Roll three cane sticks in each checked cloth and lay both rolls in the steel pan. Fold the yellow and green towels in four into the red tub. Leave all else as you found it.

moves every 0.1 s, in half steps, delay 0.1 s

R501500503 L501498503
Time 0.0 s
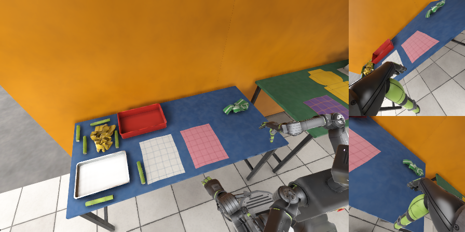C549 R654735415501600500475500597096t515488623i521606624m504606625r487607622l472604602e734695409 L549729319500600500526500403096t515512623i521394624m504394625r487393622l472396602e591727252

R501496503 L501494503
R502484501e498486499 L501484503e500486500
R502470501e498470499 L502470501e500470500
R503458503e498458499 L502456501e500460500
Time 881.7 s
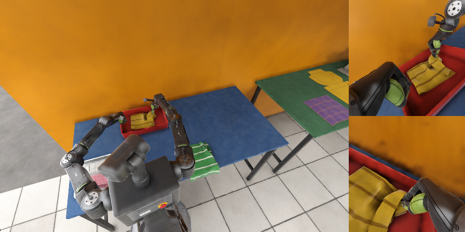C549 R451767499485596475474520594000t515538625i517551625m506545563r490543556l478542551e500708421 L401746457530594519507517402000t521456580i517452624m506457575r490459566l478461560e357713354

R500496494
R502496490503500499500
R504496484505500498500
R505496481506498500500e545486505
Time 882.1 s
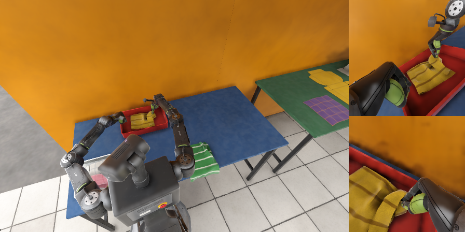C549 R451767498486596477474519595000t515538625i517551625m506545563r490543556l478542551e502707421 L401746457530594519507517402000t521456580i517452624m506457575r490459566l478461560e357713354

R506498479508498501500e545490505
R504500480508498501500e538494502
R503502482506498500500
R503502482507500498500
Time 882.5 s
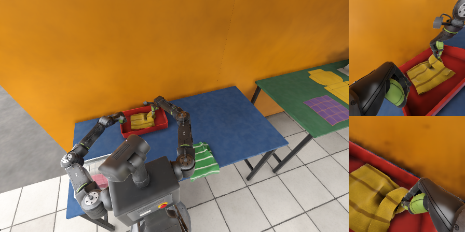C549 R452767495486597482472514595000t515538625i517551625m506545563r490543556l478542551e513705422 L401746457530594519507517402000t521456580i517452624m506457575r490459566l478461560e357714354

R505504483509500499500
R505506483510498502500
R504508484510496502500
R503508486511498500500
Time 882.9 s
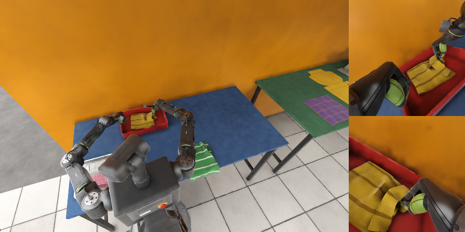C549 R453769492486598488472507596000t515538625i517551625m506545563r490543556l478542551e519703422 L401746457530594519507517402000t521456580i517452624m506457575r490459566l478461560e357714355

R504510489511498500500
R503512493508498501500
R502512494
R501510496502500501500
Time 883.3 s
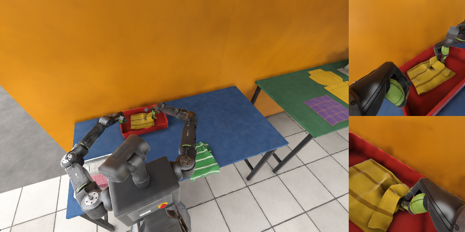C549 R453772491485599495470501595000t515538625i517551625m506545563r490543556l478542551e523704421 L401746457530594519507517402000t521456580i517452624m506457575r490459566l478461560e357714355

R501506498
R501504496
hold
hold
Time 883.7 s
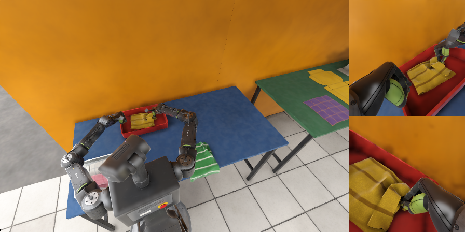C549 R454773490485599495470500595000t515538625i517551625m506545563r490543556l478542551e524705421 L401746457530594519507517402000t521456580i517452624m506457575r490459566l478461560e357714355

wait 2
R499500497
R498500499
hold
R498498499
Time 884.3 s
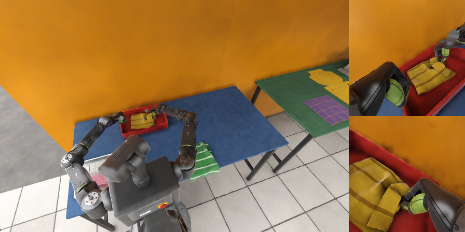C549 R453774491485599495470500595000t515538625i517551625m506545563r490543556l478542551e523705421 L401746457530594519507517402000t521456580i517452624m506457575r490459566l478461560e357714355

hold
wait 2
R500500496
hold
R501502498
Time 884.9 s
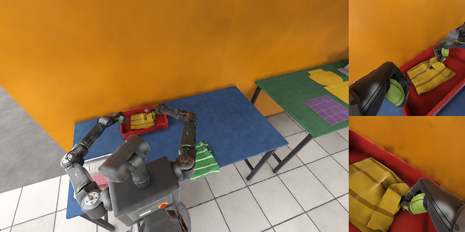C549 R453774491485599495470500595000t515538625i517551625m506545563r490543556l478542551e523705421 L401746457530594519507517402000t521456580i517452624m506457575r490459566l478461560e357714355

hold
hold
R501502498
hold
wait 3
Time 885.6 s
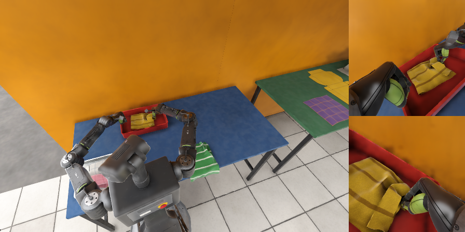C549 R453774491485599495470500595000t515538625i517550625m506545563r490543556l478542551e523705421 L401746457530594519507517402000t521456580i517452624m506457575r490459566l478461560e357714355

hold
R500502496t502521492i504480491m500500501r500500501l500499501
R500502494t501507496i501496497m500499505r500499502l501498502
R503502493t500491499i499515501m500498508r500498505l501499505
R503502493t500485500i498521501m500500507r500498509l501498505
R503500493t499483501i498520500m500501505
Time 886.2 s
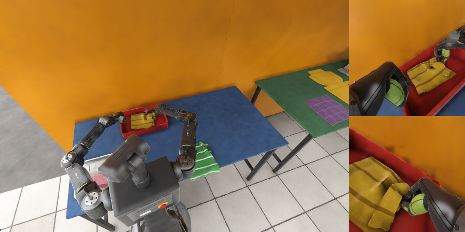C549 R453775490485599495470500595000t516537623i516556625m506543568r490541559l479541554e523705421 L401746457530594519507517402000t521456580i517452624m506457575r490459566l478461560e357714355

R501500492t499484501i499514499m500501503l500500502
R501500492t499488500i499509498r500500502l500500502
R502500490t499491500i500503499m500500502
Rt499499500i500501500m500499502l500499502
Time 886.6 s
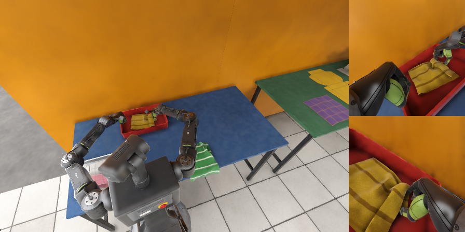C549 R454775489485599495470500595023t515521624i515574624m506544572r490541566l478540558e524705421 L401746457530594519507517402000t521456580i517452624m506457575r490459566l478461560e357714355

R503502493t500511499i501493500m500499500r500500499
R503502493t501520497i502485498m500500497r500500497l501500498
R503502493t502526494i503479495m500500497
R500502494t501519495i502484496m500500497r500500497
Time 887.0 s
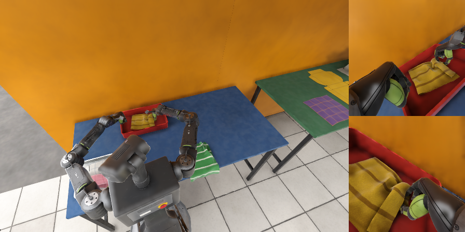C549 R454775488485599495470501595001t516536621i517561623m507544571r490541564l479539557e526705421 L401746457530594519507517402000t521456580i517452624m506457575r490459566l478461560e357714355

R500500494t500508498i500494499m500500497r500500497l501501498
R500498494t499499501i499502501m500500497l501501498
Rt499497502i499504502m500500497r500500497l500500498
Rt499496502i499505502m500500497r500500497l500500498
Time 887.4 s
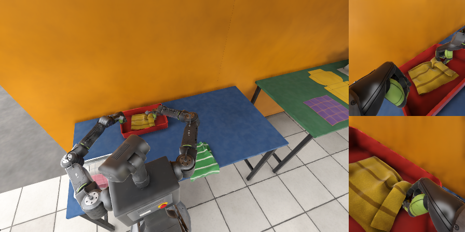C549 R454775487485599495470500595000t516541621i517558622m507544568r490541561l479540555e526705421 L401746457530594519507517402000t521456580i517452624m506457575r490459566l478461560e357714355

Rt499495502i499505502m500500497
Rt499495502m500500499r500501499l500501499
R501496498t499495502i499504501m500500502r500501501l500500501
R503490497t500495502i499504501m500500503r500501502l500500502
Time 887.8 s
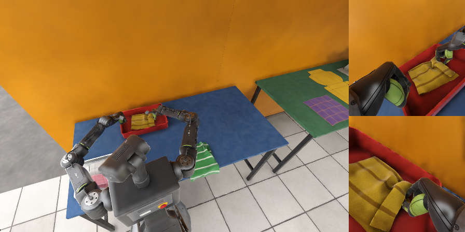C549 R454775487485599495470500595000t515539622i516561624m507544565r490541559l479540553e526705421 L401746457530594519507517402000t521456580i517452624m506457575r490459566l478461560e357714355

R503484497m500500504r500500503l500499503
R504474500i500502501m500500503r500499503
R504468500m500500503l500499502
R506466500t500499500r500500502l501500502
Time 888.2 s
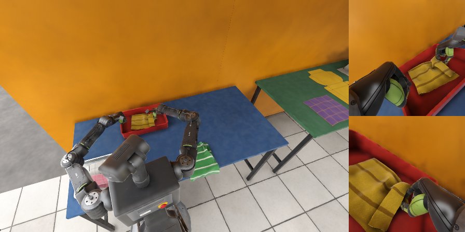C549 R455771487485599495470500595005t515534624i515566625m507544570r490540563l478539556e528703420 L401746457530594519507517402000t521456580i517452624m506457575r490459566l478461560e357714355

R506468500t500492501i500502500m499499503r500500502l501499503
R506468500t500489501i500504500m499500502l500500502
R507468498m500500502r499500502l500500502
R509468499m500501502
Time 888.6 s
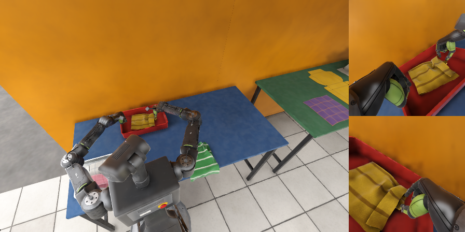C549 R457765488485599495470500595014t515527625i516568625m506543573r491540564l479539559e529701420 L401746457530594519507517402000t521456580i517452624m506457575r490459566l478461560e357714355

R509470499i499501500
R508474501r500500501
R506478500
R504484500
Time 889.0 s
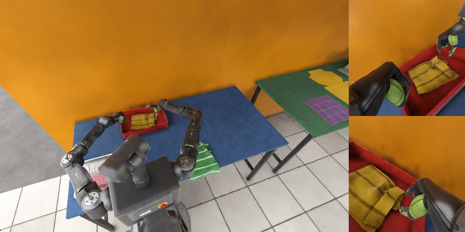C549 R459759489485599495470500595018t515523625i515570625m506544574r490541566l479539560e532698419 L401746457530594519507517402000t521456580i517452624m506457575r490459566l478461560e357714355

R503488499
hold
hold
hold
R499498491499496497500t500512500i501489500
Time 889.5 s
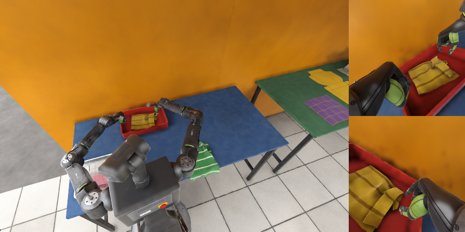C549 R459758489485599495470500595019t515523625i515570625m506544574r490541566l479539560e532698419 L401746457530594519507517402000t521456580i517452624m506457575r490459566l478461560e357714355

R498498484497494497500t500505499i501496499e498494499
R496498477497490497500t500512497i501489497m500500498r500500498l500500498e497492501
R496500473495488496500t500505500i500495500m500499500r500499500l501500500
R496502471493486495500t499502500i499499501m500499500l501500500
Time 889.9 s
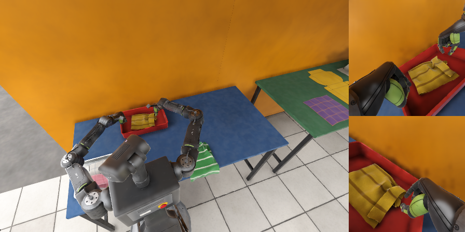C549 R459758485488599492465503593005t515533623i516561624m506544573r490541565l479539559e532697419 L401746457530594519507517402000t521456580i517452624m506457575r490459566l478461560e357714355

R496502471491484495500i500501501m500500501r500500501l500500501
R497504469491484495500t500502499i500497499
R496504471491484495500t501511497i502489497m500500498r500501498l500500498
R496506471491484495500t501501500i500499500m500501500r500501500l501500500
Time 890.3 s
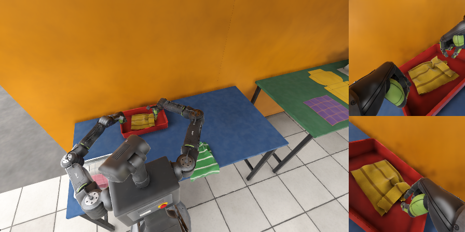C549 R458759479493599485454510588002t515535624i516559625m506543574r490540566l478539560e533697419 L401746457530594519507517402000t521456580i517452624m506457575r490459566l478461560e357714355

R494506472491484495500t501507498i501494498m500500498r500500498l500500499
R494506472491482495500t500497501i500503501m500500501r500500501l500500501
R493506474491480495500t500506498i501494498m500500498r500500499l500500499
R493510474490480492500t501512496i502488496m500500497r500500497l501500497
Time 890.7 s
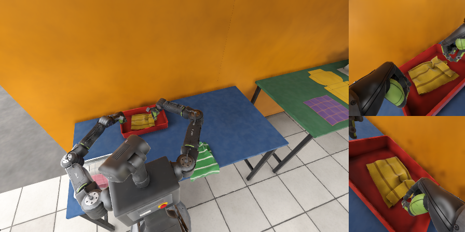C549 R458761473499597478444518581000t516540623i517555624m506544573r490540565l478539559e532698419 L401746457530594519507517402000t521456580i517452624m506457575r490459566l478461560e357714355

R493512474490478492500t499498501i499502501m500500501r500500501l500500501
R491512473492476493500t500497501i499503501m500500499r500500499l500500499
R493512474495476492500t500494502i499506502m500500502r500500502l500500502
R490514475495476490500m500500502r500500502
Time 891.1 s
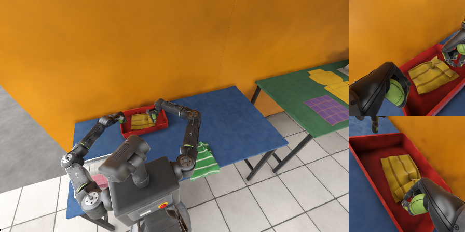C549 R456765467511595472431528567000t515539623i516556624m506544572r490540564l478539558e528700420 L401746457530594519507517402000t521456580i517452624m506457575r490459566l478461560e357714355

R491518479497476490500t500497501m500500502r500500502
R491522484497478492500e472508506
R492524488498480495500e475508503
R495522492500488496500
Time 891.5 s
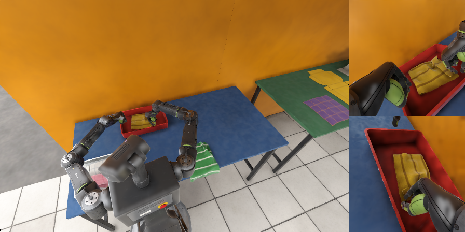C549 R455770464521594472422534554000t515536624i516558625m506544574r490540566l479539559e523702421 L401746457530594519507517402000t521456580i517452624m506457575r490459566l478461560e357714355

R498518495
R501512498500500500500
R501508498
hold
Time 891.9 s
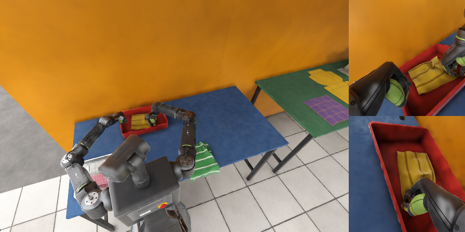C549 R455773464523593472422534552000t515536624i516558625m506544574r490540566l479539559e522703421 L401746457530594519507517402000t521456580i517452624m506457575r490459566l478461560e357714355

R499500497
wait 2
R501496498
R501498498
hold
R501500498
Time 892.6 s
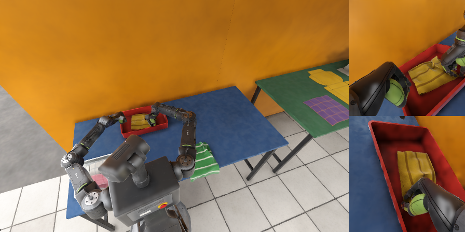C549 R455773464523593473422534552000t515536624i516558625m506544574r490540566l479539559e522704421 L401746457530594519507517402000t521456580i517452624m506457575r490459566l478461560e357714355

R499500497
R499502497
hold
R501502496
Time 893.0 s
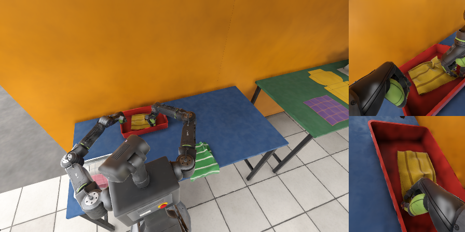C549 R454774464523594473422534552000t515536624i516557625m506544574r490540566l479539559e522704421 L401746457530594519507517402000t521456580i517452624m506457575r490459566l478461560e357714355

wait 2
Ri499502501
hold
Ri499503501
hold
Ri499504501
hold
R499500502
R497500507i499505501
R496502509
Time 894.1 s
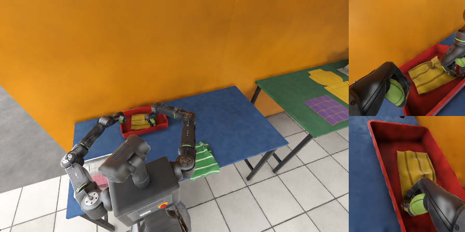C549 R454774464523593473422534552000t515536624i516557625m506544574r490540566l479539559e521704421 L401746457530594519507517402000t521456580i517452624m506457575r490459566l478461560e357714355

R496502509
R498500510
R496500509i499506501
R496500511
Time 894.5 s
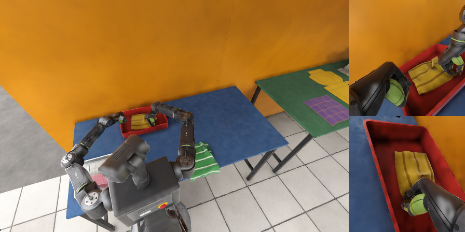C549 R453774467523593473422534552000t515536624i516557625m506544574r490540566l479539559e519705422 L401746457530594519507517402000t521456580i517452624m506457575r490459566l478461560e357714355

R496500511
R496500509
R496500509i499506501
R496500509
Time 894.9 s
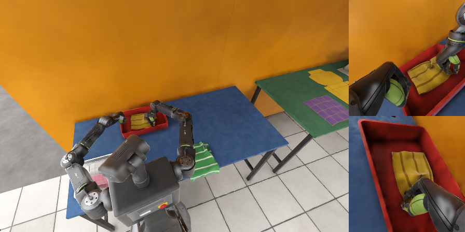C549 R452774469523593473422534552000t515536624i516558625m506544574r490540566l479539559e516706422 L401746457530594519507517402000t521456580i517452624m506457575r490459566l478461560e357714355

R496500509i499506502
R496500511
R496502509
R498502506
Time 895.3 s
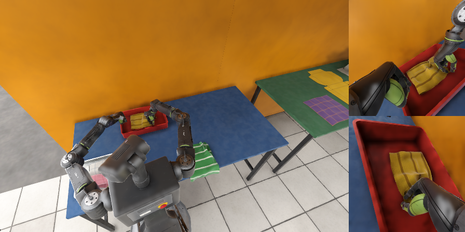C549 R451774473523593473422534552000t515536624i516558626m506544574r490540566l479539559e512707422 L401746457530594519507517402000t521456580i517452624m506457575r490459566l478461560e357714355

hold
hold
hold
R501494498t500491500i498515500
R501490496i497517500
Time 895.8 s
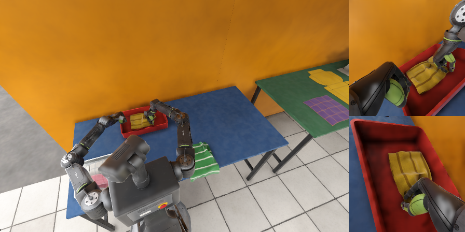C549 R451774473523593473422534552001t515536624i516559626m506544574r490540566l479539559e511707422 L401746457530594519507517402000t521456580i517452624m506457575r490459566l478461560e357714355

R501484496501504503500i498516499
R503480497502510505500
R504478500505518508500i500501500
R506482500506526511500i501493500
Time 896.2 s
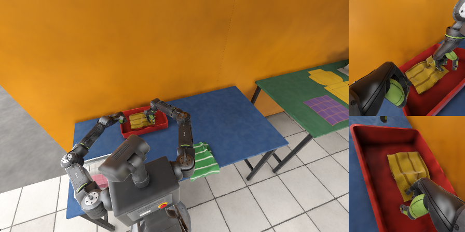C549 R451770473517595473425530558018t515527624i514576625m506544574r490540566l479539559e516705422 L401746457530594519507517402000t521456580i517452624m506457575r490459566l478461560e357714355

R504486500508530514500i501491500
R504490500507532516500
R506492502507532516500
R506492502508532514500
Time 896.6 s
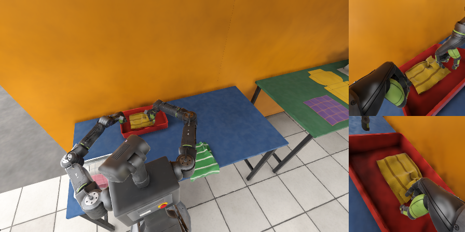C549 R451769473503597475436521574014t515527624i515568625m506544574r490540566l479539559e523704421 L401746457530594519507517402000t521456580i517452624m506457575r490459566l478461560e357714355

R506492502508532514500e530488495
R506492502509530516500
R506494502509530516500
R507494505508532514500
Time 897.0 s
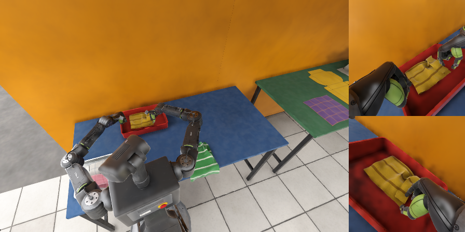C549 R452768475487598483453509588014t515527624i515568625m506544574r490540566l479539559e531702420 L401746457530594519507517402000t521456580i517452624m506457575r490459566l478461560e357714355

R505496504506528513500
R503498503504522512500
R504498501503518508500
R504496501504514506500
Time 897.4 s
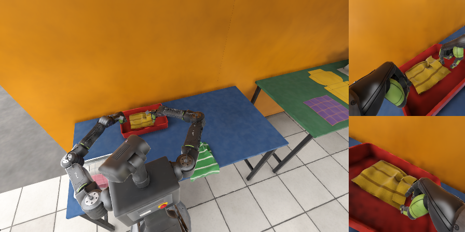C549 R453767477475596491472501596014t515527624i515568625m506544574r490540566l479539559e536702418 L401746457530594519507517402000t521456580i517452624m506457575r490459566l478461560e357714355

hold
hold
hold
Li500499500
R499498497 Lt500500508i499491503
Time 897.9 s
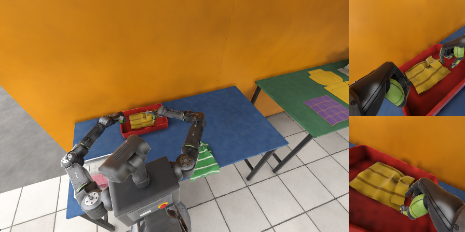C549 R453767477473596493475500597014t515527624i515568625m506544574r490540566l479539559e536702418 L401746457530594519507517402000t521456580i517452624m506457575r490459566l478461560e357714355

Lt498508529i498472504
Lt495532543i496457503
Lt495551535i499450498l501500500
Lt496546517i500462495
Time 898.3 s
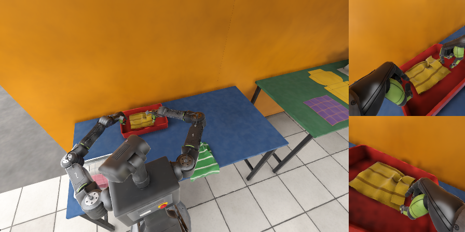C549 R453767477473596493475500597014t515527624i515568625m506544574r490540566l479539559e536702418 L401746457530594519507517402016t518471616i515424629m506457575r490459566l478461560e357714355

Lt498530501
Lt499512498
hold
Rt500499500 L501498498t500492501i500506502
R499498497t500504499i501495499r500500499 L502502501498498499500t500487501i500512502
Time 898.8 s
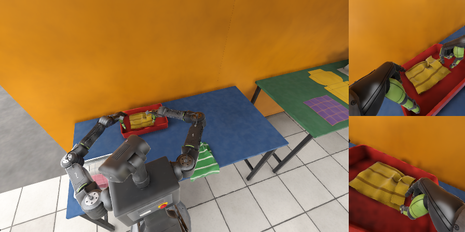C549 R453767477473596493475500597014t515527624i515568625m506544574r490540566l479539559e536702418 L401746457530594519507517402071t515511623i515395624m506457575r490459566l478461560e357714355

Rt500501500i500498500r500499500 L505504504497496501500t500486500
R497500497t500507499i501493499m500500499r500500499 L507508509495494502500t500489500i500511500
R497500497500498500500t501513497i502487497m500500497r500500497l501500498 L508512514495494502500t500488500i500509499
R496500499t500502500i500498500m500500501r500501500l501500500 L509514514495494502500t500486500i500510499
